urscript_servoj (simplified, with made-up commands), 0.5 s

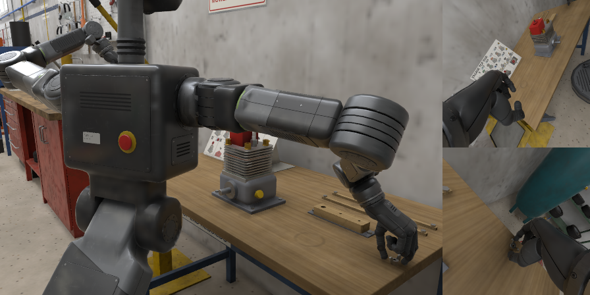R joints 96 113 -124 122 -143 83 -55, 175 -594 779, 0 -1 -100, -20 -98 1, 16, tips 15 25 125, 16 68 125, 6 44 74, -10 40 67, -21 39 60. L joints 138 76 -109 96 125 -83 -37, 410 361 1113, 0 1 -100, -50 87 1, 12, tips 17 -28 106, 17 -67 108, 6 -43 74, -10 -40 66, -21 -39 59. Torso joints 252. Base. Camera -688 -572 1233, 87 42 -24, 43 -90 -1
right: servoj([1.6802, 1.9798, -2.1670, 2.1285, -2.4959, 1.4430, -0.9623])
right: rq_move(213)
right: set_thumb([0.015, 0.025, 0.125])
right: set_index([0.016, 0.068, 0.125])
right: set_middle([0.006, 0.044, 0.074])
right: set_ring([-0.010, 0.040, 0.067])
right: set_little([-0.021, 0.039, 0.060])
left: servoj([2.4029, 1.3345, -1.8985, 1.6757, 2.1850, -1.4496, -0.6372])
left: rq_move(223)
left: set_thumb([0.017, -0.028, 0.106])
left: set_index([0.017, -0.067, 0.108])
left: set_middle([0.006, -0.043, 0.074])
left: set_ring([-0.010, -0.040, 0.066])
left: set_little([-0.021, -0.039, 0.059])
set_torso([0.252])
set_base([0.000, 0.000, 0.0000])

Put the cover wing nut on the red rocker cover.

right: servoj([1.6544, 1.9651, -2.1626, 2.1195, -2.4931, 1.4252, -0.9475])
right: rq_move(231)
right: set_thumb([0.015, 0.031, 0.125])
right: set_index([0.016, 0.064, 0.125])
right: set_ring([-0.010, 0.040, 0.066])
left: rq_move(222)
left: set_index([0.017, -0.066, 0.108])
left: set_middle([0.006, -0.043, 0.073])
left: set_ring([-0.010, -0.041, 0.065])
left: set_little([-0.021, -0.040, 0.059])
set_base([0.000, 0.000, 0.0005])
